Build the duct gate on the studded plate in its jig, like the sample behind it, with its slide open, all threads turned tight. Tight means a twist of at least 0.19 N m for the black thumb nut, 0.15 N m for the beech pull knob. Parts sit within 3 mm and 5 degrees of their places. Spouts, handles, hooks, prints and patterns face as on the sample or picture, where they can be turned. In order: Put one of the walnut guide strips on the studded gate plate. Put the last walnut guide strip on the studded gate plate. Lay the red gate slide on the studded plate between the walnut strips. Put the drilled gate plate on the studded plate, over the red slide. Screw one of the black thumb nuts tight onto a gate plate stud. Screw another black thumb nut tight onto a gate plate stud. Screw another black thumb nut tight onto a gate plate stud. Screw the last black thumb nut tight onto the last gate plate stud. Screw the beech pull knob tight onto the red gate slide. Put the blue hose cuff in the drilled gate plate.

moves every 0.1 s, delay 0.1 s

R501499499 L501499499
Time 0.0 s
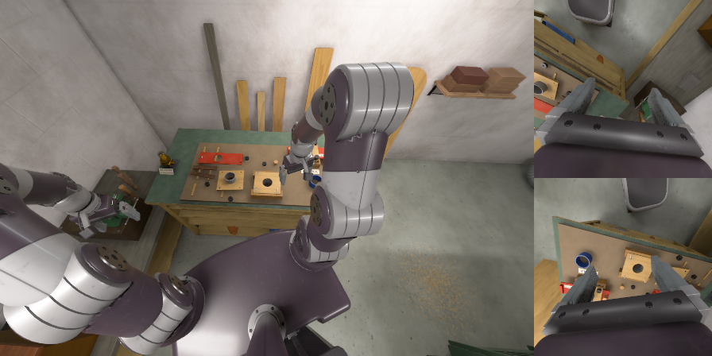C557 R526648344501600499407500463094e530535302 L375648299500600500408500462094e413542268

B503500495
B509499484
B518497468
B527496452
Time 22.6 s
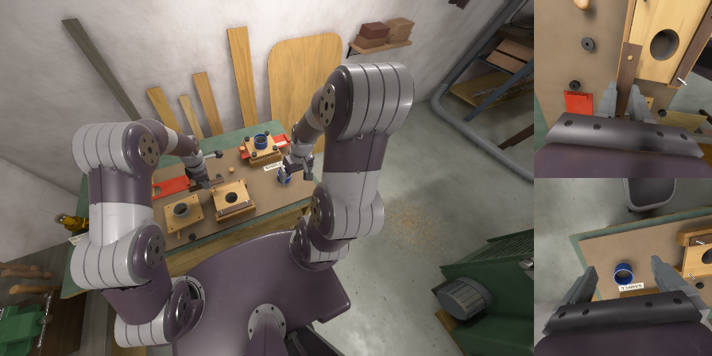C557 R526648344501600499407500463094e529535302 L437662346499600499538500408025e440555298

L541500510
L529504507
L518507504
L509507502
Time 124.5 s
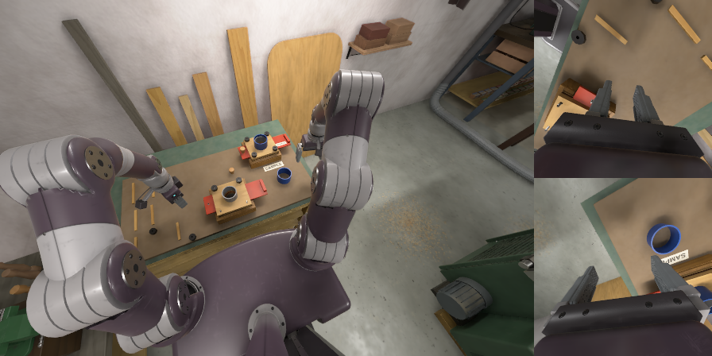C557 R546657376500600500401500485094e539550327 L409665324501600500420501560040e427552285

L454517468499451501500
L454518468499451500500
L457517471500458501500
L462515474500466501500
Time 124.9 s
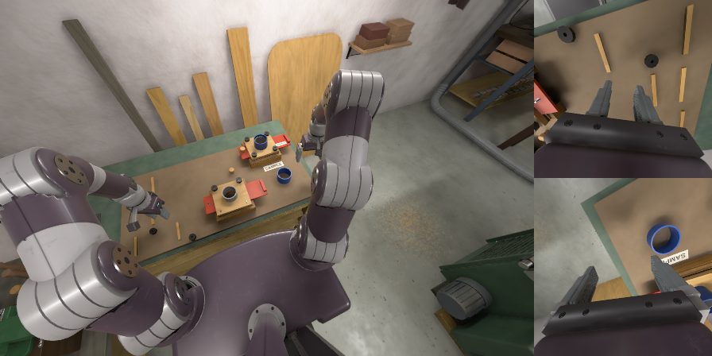C557 R546657376500600500401500485094e539550327 L391672311501600501400501495040e415555282

L472512480499478501500
L481509485499489501500
L488507491500496501500
L492505494
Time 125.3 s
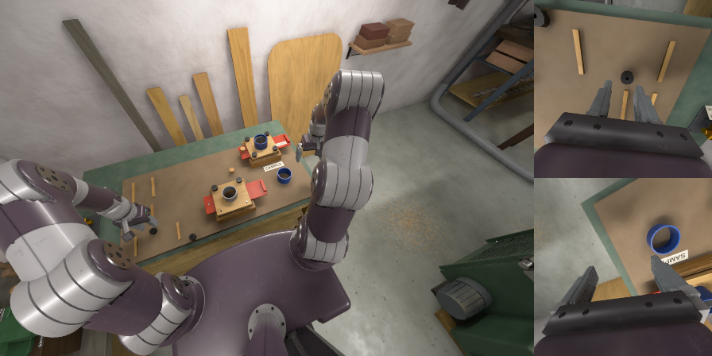C557 R546657376500600500401500485094e539550327 L381677304501600500405501469040e407559280

L496503497
L499503498
hold
hold
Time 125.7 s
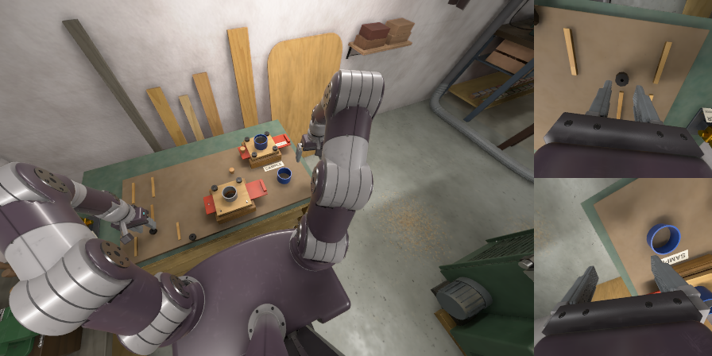C557 R546657376500600500401500485094e539550327 L379678303500600501405500468040e405561279

L500499499
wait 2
L502505498
L503511496
L503516496500501500500
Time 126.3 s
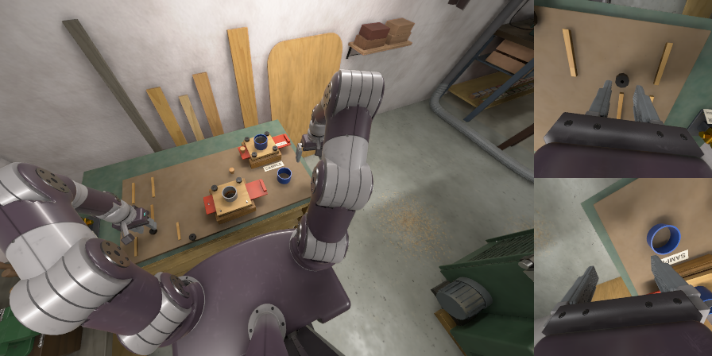C557 R546657376500600500401500485094e539550327 L379680303500600500405500468040e405561280

L502517497
L501516498
L500511499
L500506499
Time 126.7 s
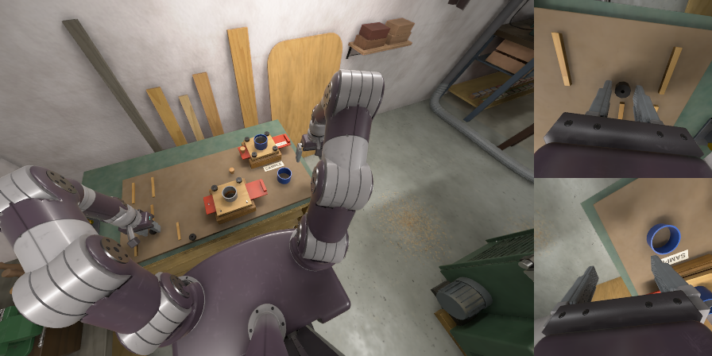C557 R546657376500600500401500485094e539550327 L380687302500600500405500469040e402566282

hold
hold
hold
L501499499500500500460
hold
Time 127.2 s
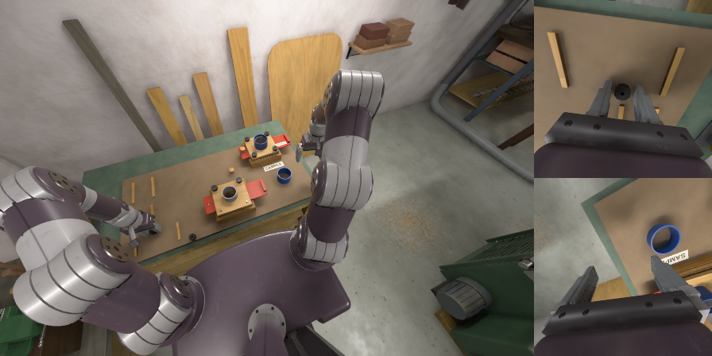C557 R546657376500600500401500485094e539550327 L380688302500600500405500469040e402567282

hold
hold
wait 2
L500492499
L502484500
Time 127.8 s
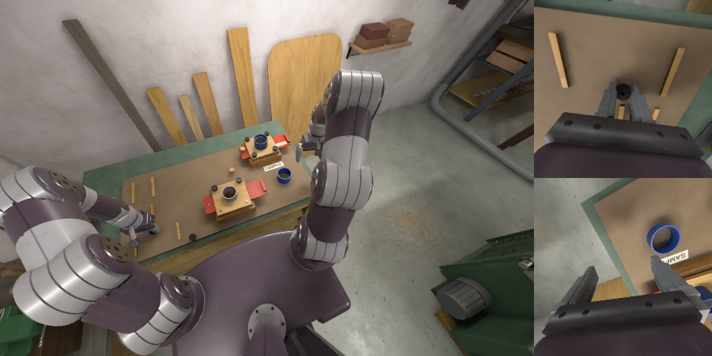C557 R546657376500600500401500485094e539550327 L380688302500600500405500469025e402567282

L511475502500497500500
L522471504500493500500
L535472508500488500500
L545477511500483499500
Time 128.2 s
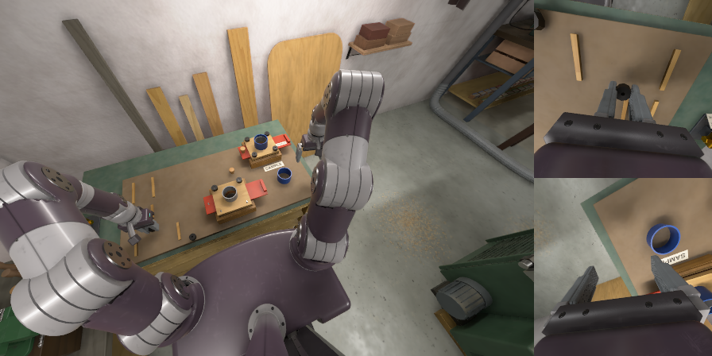C557 R546657376500600500401500485094e539550327 L384679303499600500406500465025e408560280

L550483512500480499500
L551487512500479499500
L552489512500479499500
L552489512501479498500
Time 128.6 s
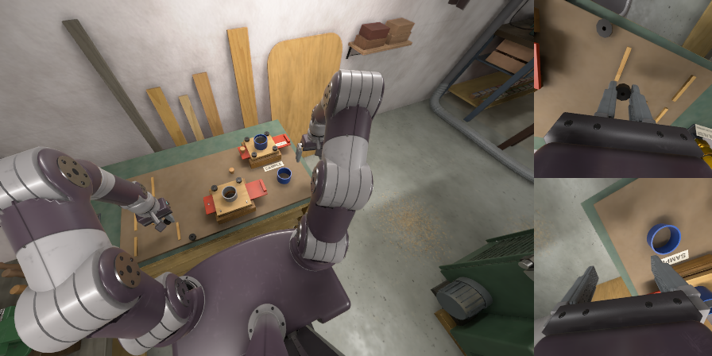C557 R546657376500600500401500485094e539550327 L403671308499600500419499442025e421552280

L552488512501479498500
L552488512501479499500
L552488512500479499500
L551489512500480498500
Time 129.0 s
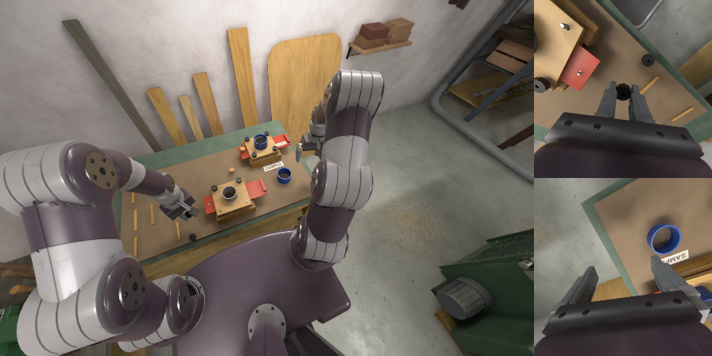C557 R546657376500600500401500485094e539550327 L424667314498600500440499420025e434549281

L545492510500484498500
L537495508501490499500
L527499506501495499500
L518501503500498499500
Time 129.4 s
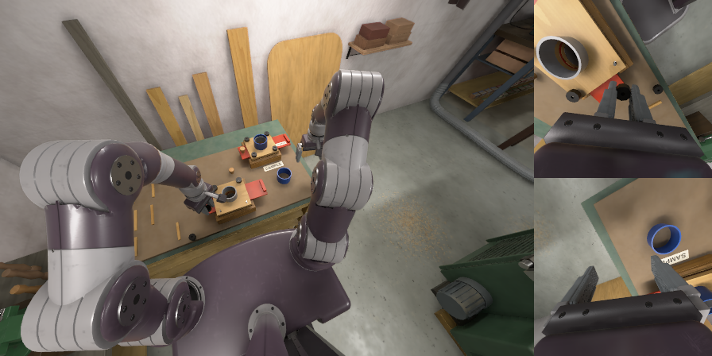C557 R546657376500600500401500485094e538550327 L442663318499600500459500409025e444547281

L510503501500499499500
L505504501
L502504500
L500503499
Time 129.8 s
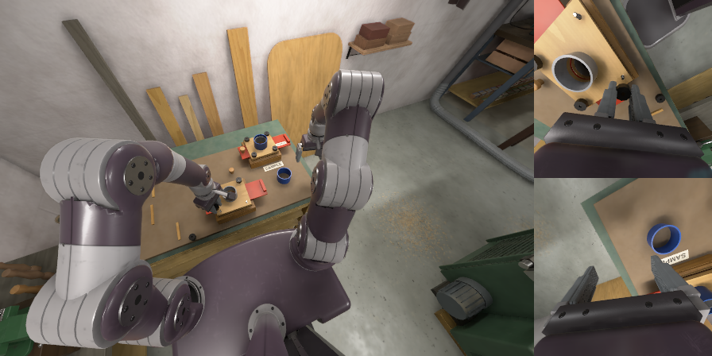C557 R546657376500600500401500485094e539550327 L448665320499600500461500408025e446548282

hold
hold
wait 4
L501500498
L503500498
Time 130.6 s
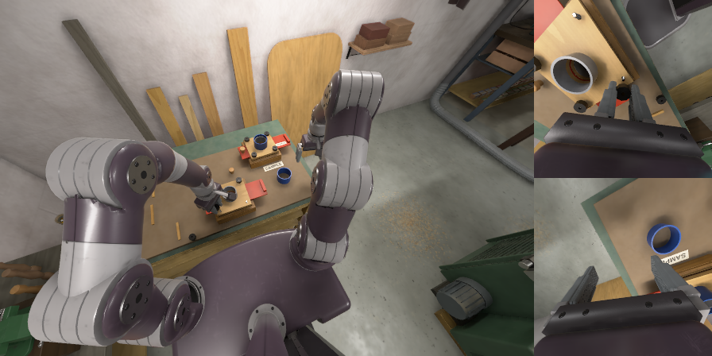C557 R546657376500600500401500485094e539550327 L448666320500600500461500408025e447549283

L504500497500498500500
L505501497500495500500
L505502497500489500500
L504502498500481499500
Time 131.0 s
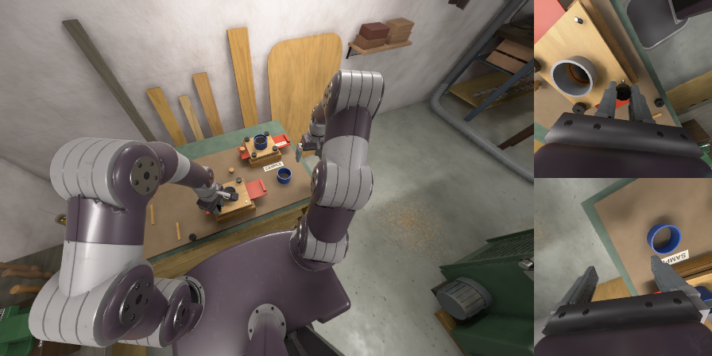C557 R546657376500600500401500485094e539550327 L450666319499600500466500406025e447549283

L502502499500471499500
L500502499500462500500
L500502499500456500500
L500502499500453500500
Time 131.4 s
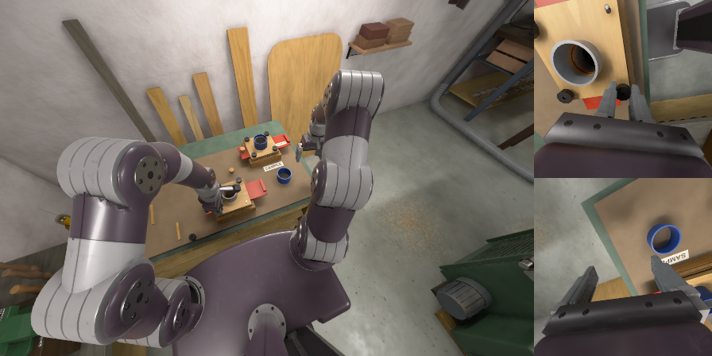C557 R546657376500600500401500485094e539550327 L451667319500600500511500401025e448550284

L499502498500451500500
L499502498500451500500
L499502499500453500500
L499502499500458500500
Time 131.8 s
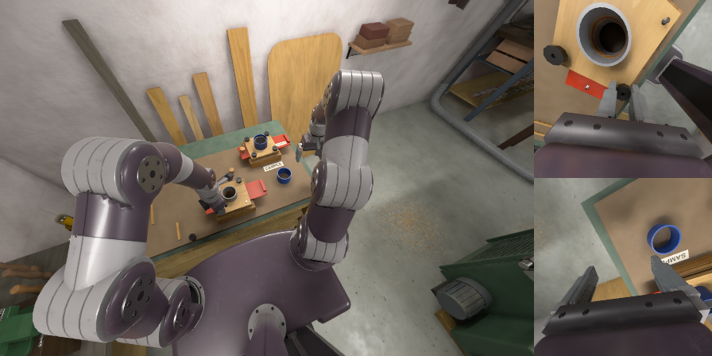C557 R546657376500600500401500485094e539550327 L451668319500600499572500431025e448550285

L499502499500470500500
L500503499500485501500
L500504499
L500504499
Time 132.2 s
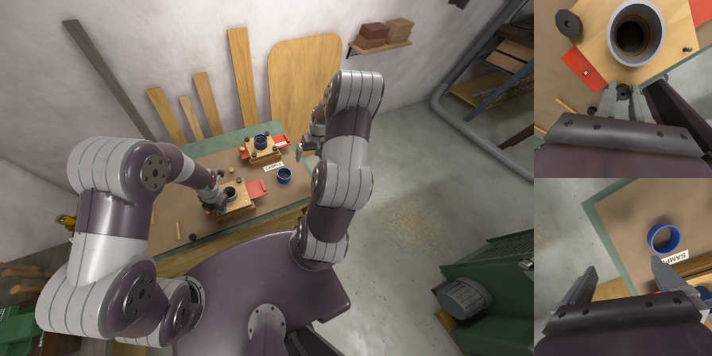C557 R546657376500600500401500485094e539550327 L451670319499600499592500461025e448551286

L499503499
hold
hold
hold
L499502499501521499500
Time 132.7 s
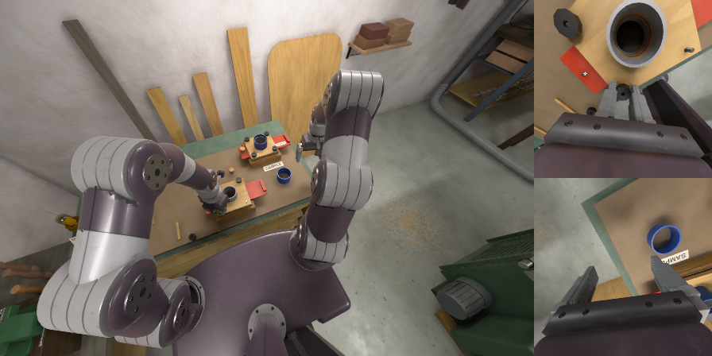C557 R546657376500600500401500485094e538550328 L451670320499600499592500461025e448552287

L499502499500543499500
L499502499500557500500
L499501499500561500500
L499501499500563499500
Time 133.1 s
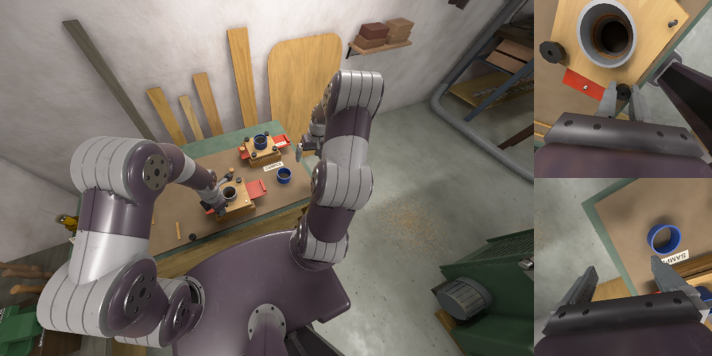C557 R546657376500600500401500485094e538550328 L451670320499600499562500422025e448552287

L499501499500564499500
L499501499500563500500
L499500499500563500500
L499500499500563500500
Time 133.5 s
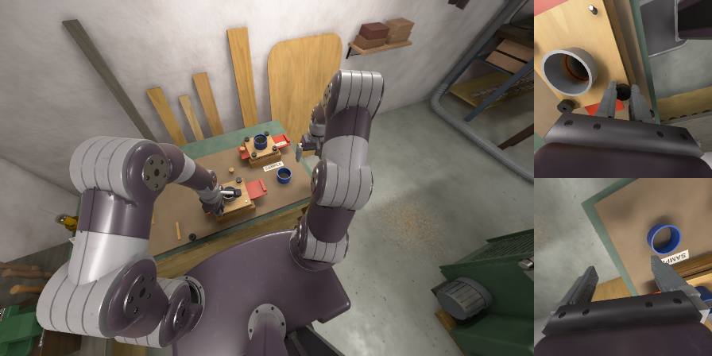C557 R546657376500600500401500485094e538550328 L451670319499600500478500402025e448552287

L499500499500563500500
L499500499499563500500
L499500499499563500500
L500500499500564500500
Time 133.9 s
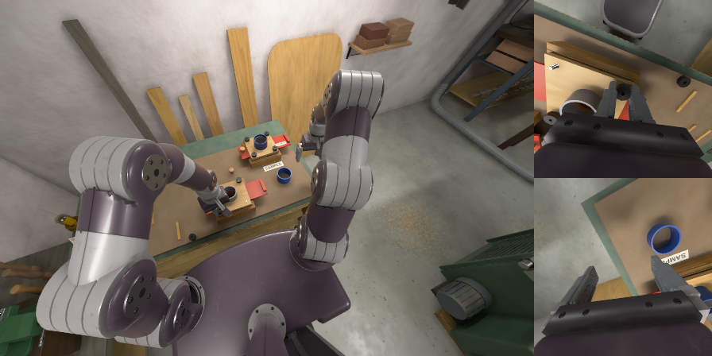C557 R546657376500600500401500485094e538550328 L451671319500600500410500456025e448552287

L500500499500564500500
L500500499499563500500
L500500499500563500500
L500500499500562500500
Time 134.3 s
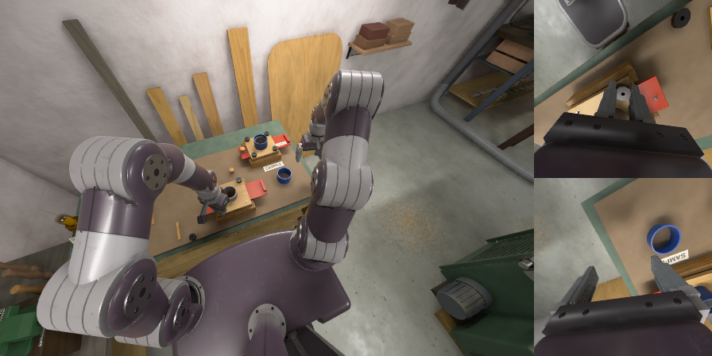C557 R546657376500600500401500485094e539550328 L451671319500600500410500544025e448552287

L500500499499563500500
L500500499499562500500
L500500499499562500500
L500500499500562500500
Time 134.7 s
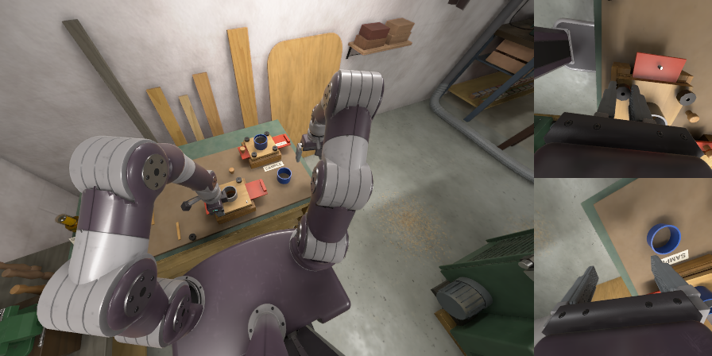C557 R546657376500600500401500485094e539550328 L451671319500600500479500598025e448552287

L500500499500563500500
L500500499499562500500
L499500499500562500500
L499500499500559500500
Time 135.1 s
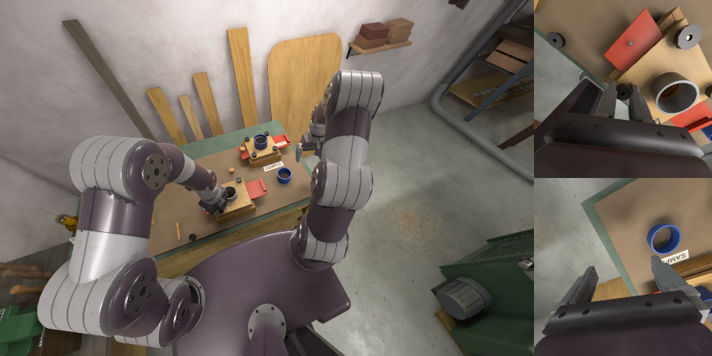C557 R546657376500600500401500485094e539550327 L451671319500600500563500578025e448552287

L499500499500552500500
L499500499500532500500
hold
L500500499500502500500
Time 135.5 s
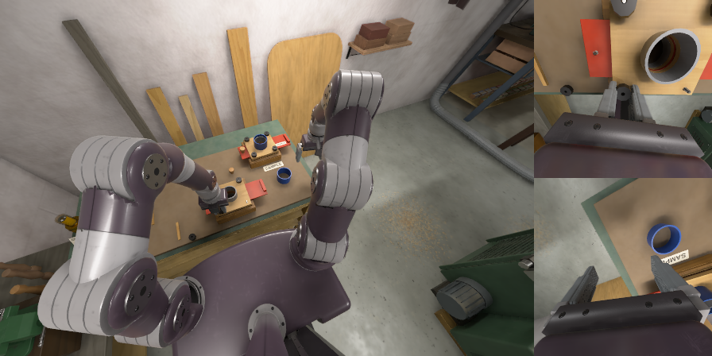C557 R546657376500600500401500485094e538550328 L451671319500600500598500519025e448552287

hold
hold
L500500498500483500511
L499500498500465500500
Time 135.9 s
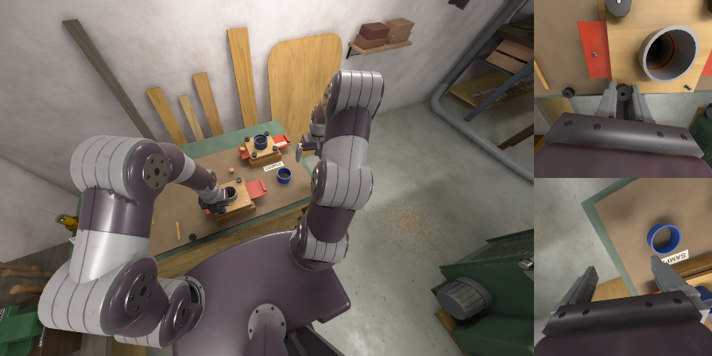C557 R546657376500600500401500485094e539550328 L451671319500600500599500517025e448552287

L499500499500451500500
L500499499500444500500
L500499499500441501500
L500499498500441501500
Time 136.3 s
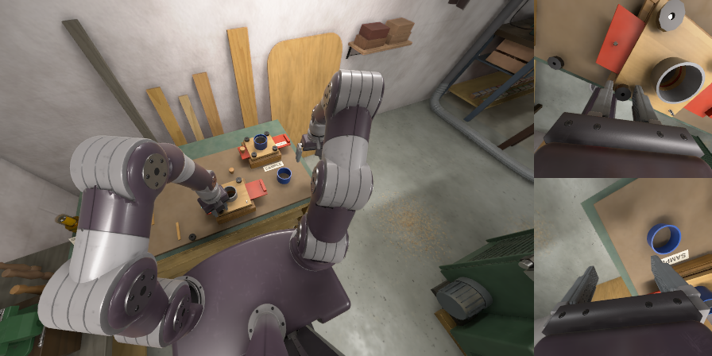C557 R546657376500600500401500485094e539550327 L451671319500600500570500572036e448552287

L499500499500441500500
L499500499500440500500
L499499499500440500500
L500499499500440500500
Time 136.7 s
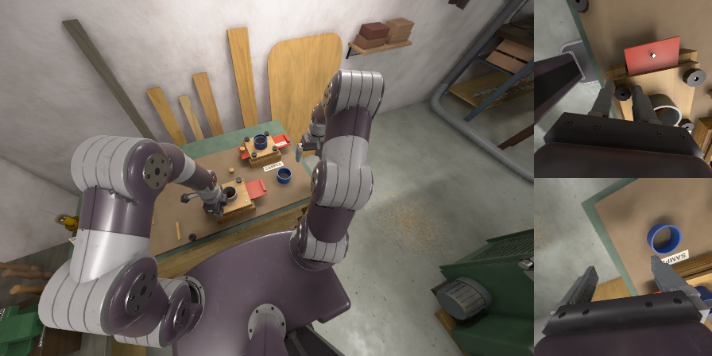C557 R546657376500600500401500485094e538550327 L451671319500600499492501600036e448552287

L500499498500440500500
L500499498500440500500
L499499499500440500500
L499500499500441500500
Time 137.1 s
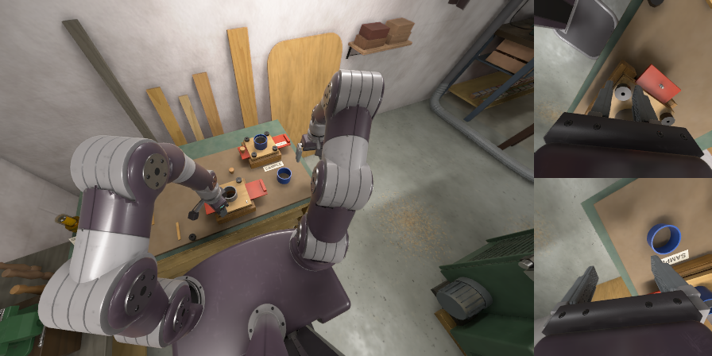C557 R546657376500600500401500485094e539550327 L451671319500600499419500558036e448552287

L500500499500441500500
L500499499500441500500
L500499499500440501500
L499499498500439501500
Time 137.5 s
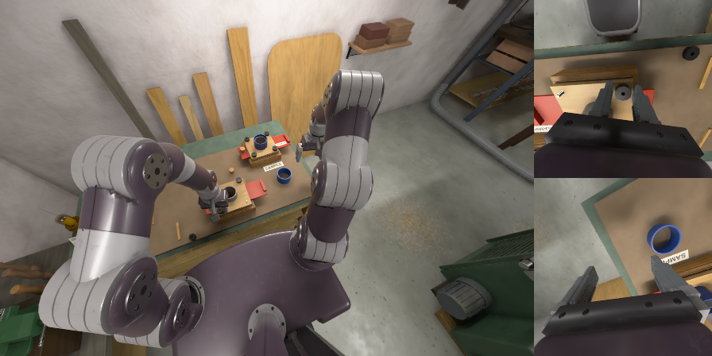C557 R546657376500600500401500485094e539550327 L451671319500600499403500477036e448552287

L499500498500440500500
L499500499501440500500
L500499499501441500500
L500499499500440500500
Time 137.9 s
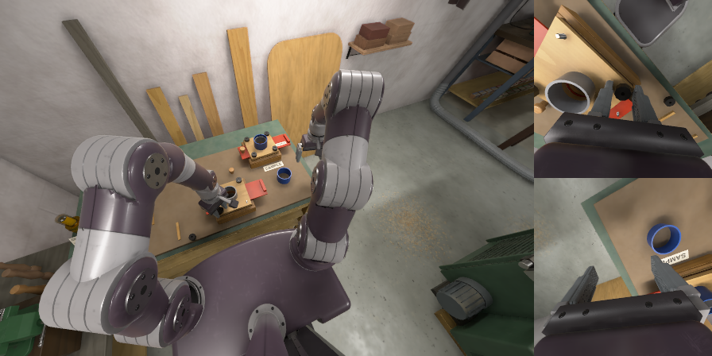C557 R546657376500600500401500485094e539550327 L451671319500600499455499411036e448552287

L500499499500440500500
L499499499500440500500
L499499498501440500500
L499500498500442501500
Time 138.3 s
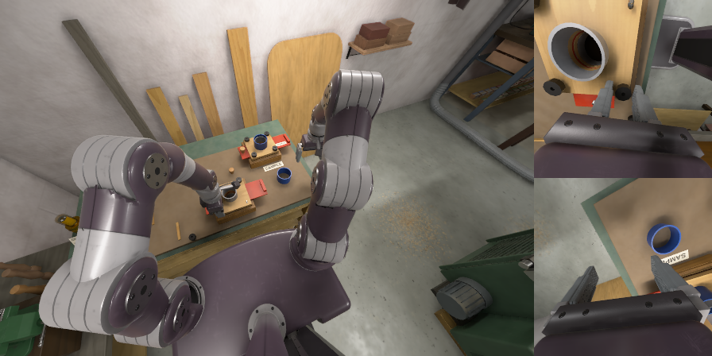C557 R546657376500600500401500485094e539550327 L451671319500600499538499407036e448552287

L500500499500448501500
L500499500500457500500
L500499499501474500500
hold
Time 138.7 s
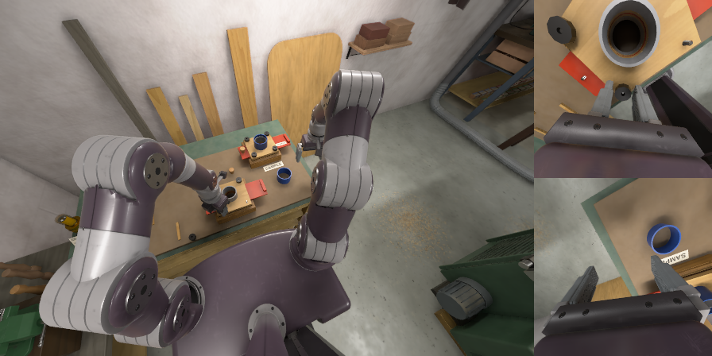C557 R546657376500600500401500485094e538550327 L451671319500600499591500458036e448552287

L499500498500499500500
hold
hold
L500499499500517500464
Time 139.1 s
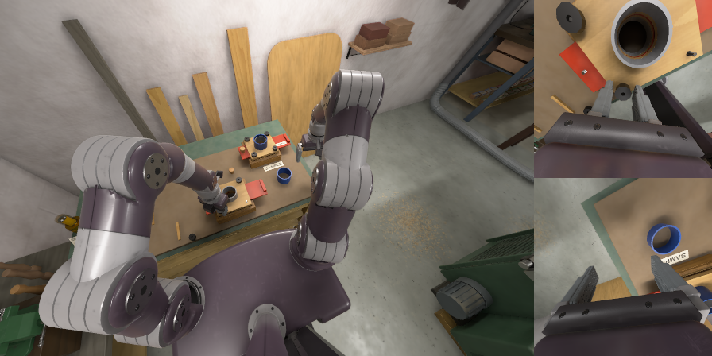C557 R546657376500600500401500485094e539550327 L451671319500600499594500466036e448552287

L500499499500535500500
L500499499500548500500
L499499499500555499500
L499499499500559499500
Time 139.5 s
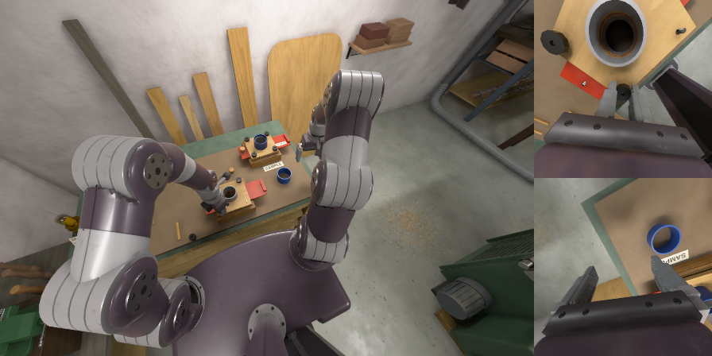C557 R546657376500600500401500485094e539550327 L451671319499600499572500431025e449552287

L500499499500560499500
L500499499500560499500
L500499499500560499500
L500499499500559499500
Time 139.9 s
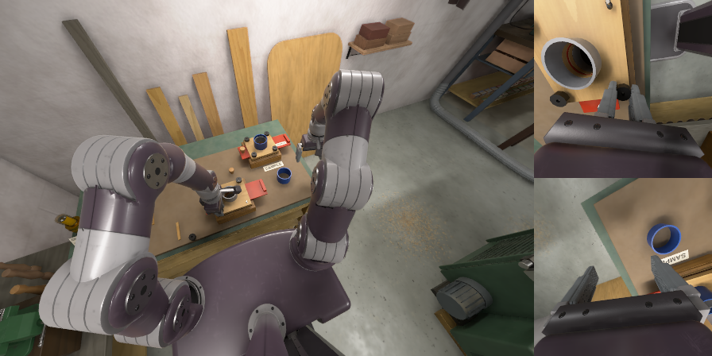C557 R546657376500600500401500485094e539550327 L451671319499600500495500400025e448552287

L500499499499560499500
L499499499499560500500
L499500499499560500500
L500500499499559500500
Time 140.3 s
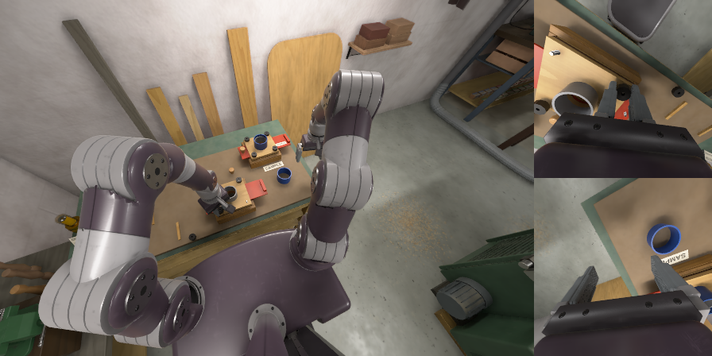C557 R546657376500600500401500485094e539550327 L451671319500600500421500439025e448552287

L500499499499560500500
L499499499499560500500
L499499499499560500500
L500500499499560500500
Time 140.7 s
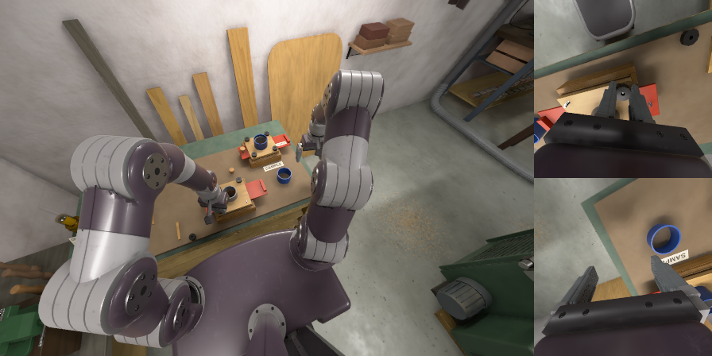C557 R546657376500600500401500485094e539550328 L451671319500600500402500519025e448552287

L500500499499560500500
L500500499500560501500
L500499499500559501500
L499499499499560501500
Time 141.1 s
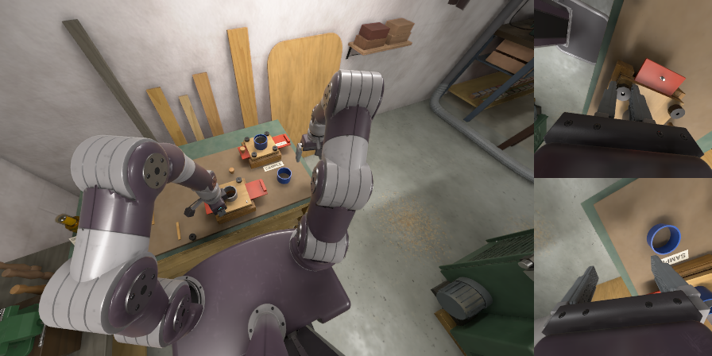C557 R546657376500600500401500485094e539550328 L451671319500600500451500587025e448552287

L499499499500560501500
L500500499500560500500
L500500499500559500500
L499499499500559501500
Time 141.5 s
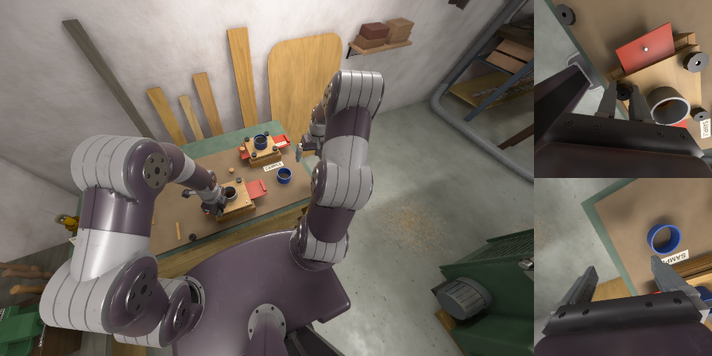C557 R546657376500600500401500485094e539550327 L451671319500600500534500594025e448552287

L499499499500559500500
L499499499500553500500
L500499499500544500500
L500499499500526500500
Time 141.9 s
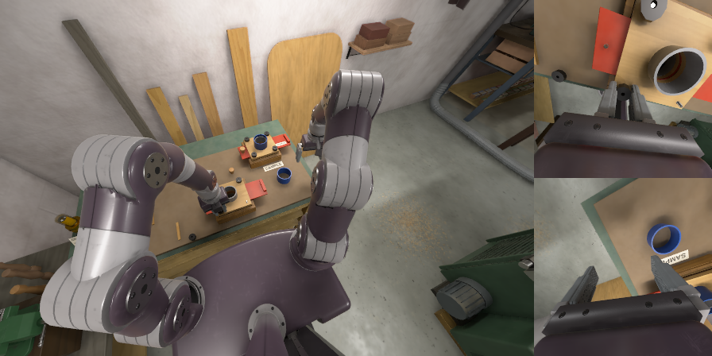C557 R546657376500600500401500485094e539550327 L451671319500600499592500539025e448552287

hold
hold
hold
L499499499500483500511
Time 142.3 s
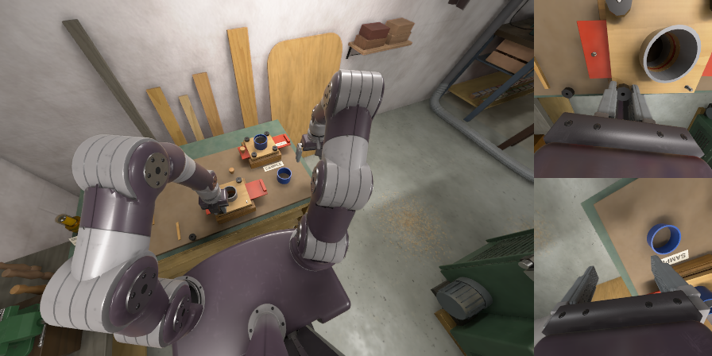C557 R546657376500600500401500485094e539550327 L451671319500600499599500517025e448552287

L499499499500465500500
L500499498500452501500
L500499498500445501500
L500499499500441500500
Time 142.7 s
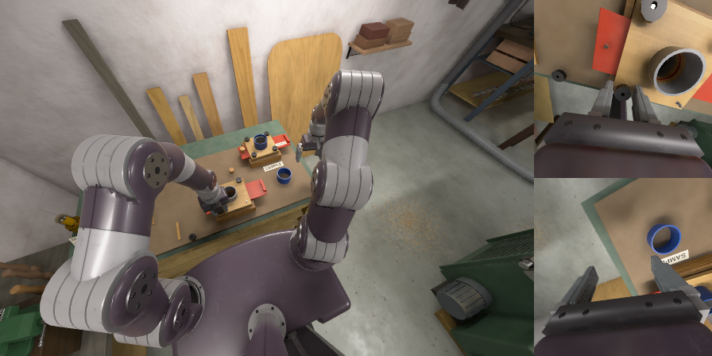C557 R546657376500600500401500485094e539550327 L451671319500600499583501556036e448552287

L499500499500440500500
L499500498500440500500
L499500498500441500500
L500499499500440501500
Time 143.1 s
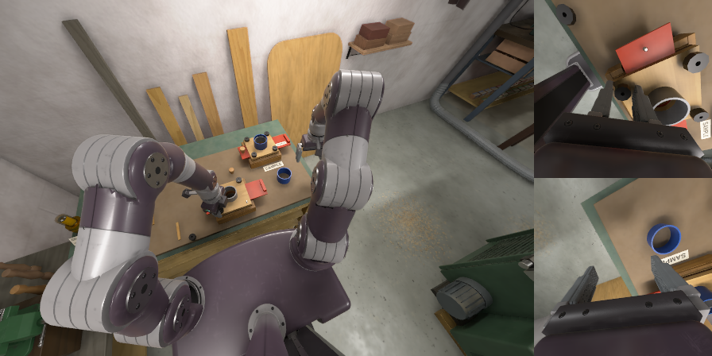C557 R546657376500600500401500485094e539550327 L451671319500600499513501599036e448552287

L500499499500440501500
L500499499500441500500
L499499499500441500500
L499499499500440500500
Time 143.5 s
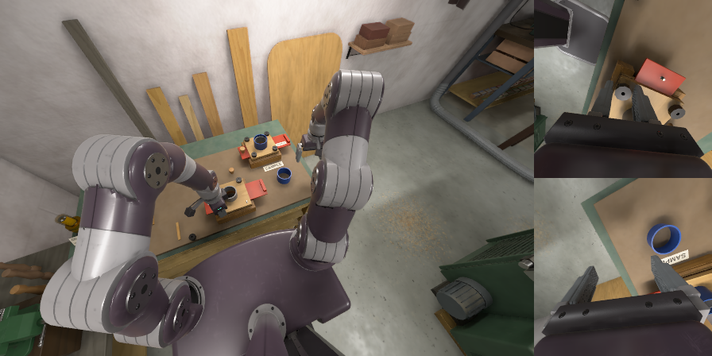C557 R546657376500600500401500485094e538550327 L451671319500600499433500575036e448552287

L499500499500440500500
L500500498500441500500
L500499498500441500500
L500499499501440501500
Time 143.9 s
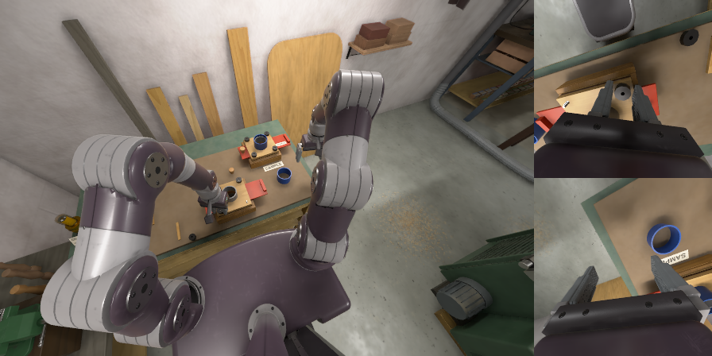C557 R546657376500600500401500485094e539550327 L451671319500600499400500498036e448552288

L499499499500440501500
L499499499500440500500
L499499499501440500500
L500500499501441500500
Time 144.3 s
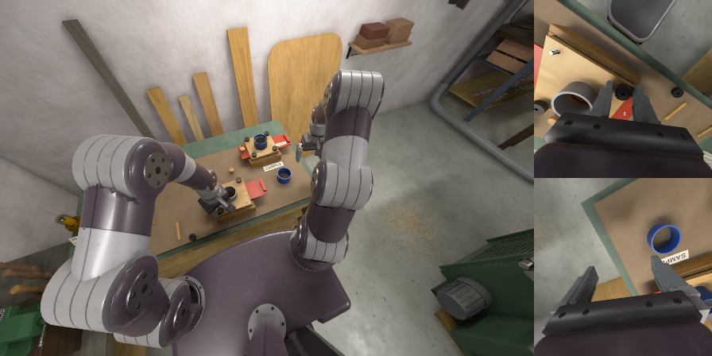C557 R546657376500600500401500485094e538550327 L451671319500600499437499423036e448552287

L500500499500441500500
L500499499500440500500
L499499499500441500500
L499499498500441500500
